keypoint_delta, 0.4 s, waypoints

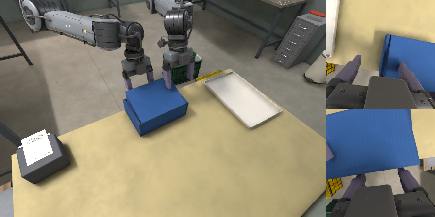R -69 466 501, 13 97 -20, -85 0 -52, 80. L 83 432 514, 14 96 -24, -85 0 -52, 94. Base. Camera 555, 3 76 65, 100 -4 0

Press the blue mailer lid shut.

R473480542508490469524489478 L498518505504501503496501498 B500500500
